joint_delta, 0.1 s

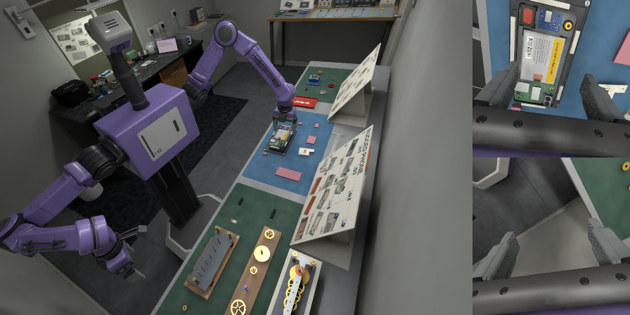R joints 148 99 43 127 43 130 -91, 368 -390 143, 0 0 -100, 97 -25 1, 94. L joints 156 28 -20 109 -12 -46 -80, 424 452 76, 0 0 -100, 99 17 0, 84. Torso joints 712. Base. Camera 836 -328 801, -50 49 -71, 79 60 -14

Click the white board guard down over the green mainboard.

L405482578388553449558474 B500500500
